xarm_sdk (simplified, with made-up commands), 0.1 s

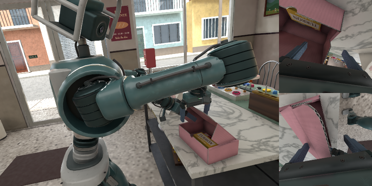R 446 -16 179, 0 19 -98, -100 -2 0, 110. L 469 92 127, 74 2 -68, -13 99 -11, 110. Base. Camera 69 -612 530, 21 93 -30, 96 -25 -11
right.set_servo_cartesian([446.3, -16.4, 178.6, -179.8, 11.1, -88.6])
right.set_gripper_position(850)
left.set_servo_cartesian([469.0, 92.0, 127.0, -171.1, 46.7, -166.2])
left.set_gripper_position(850)
base.move(0.0, 0.0, 0.0)

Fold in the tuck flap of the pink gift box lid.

right.set_servo_cartesian([446.1, -16.4, 178.2, -180.0, 11.1, -88.6])
left.set_servo_cartesian([466.7, 94.0, 129.0, -171.2, 46.7, -166.3])
base.move(0.0, -0.1, 0.0)
